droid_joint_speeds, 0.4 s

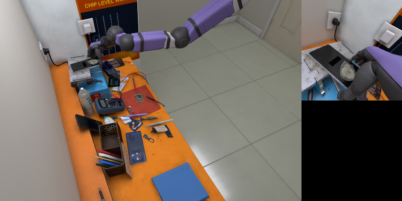R joints 7 50 54 61 -54 7, 688 -246 174, 29 1 -96, 28 -96 7, 91, tips 15 -6 122, 21 100 120, 4 101 123, -12 101 120, -28 99 100. Torso joints 245. Base. Camera 809 706 877, -29 -60 -74, -90 43 0

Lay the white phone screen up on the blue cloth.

[-0.03, 0.55, -1.12, -0.02, 0.16, 0.33, 0.02, 0.000, 0.000, 0.000, 0.000, 0.000, 0.000, 0.000, 0.000, 0.000, 0.000, 0.000, 0.000, 0.000, 0.000, 0.000, 0.000, 0.000, 0.000, 0.000]
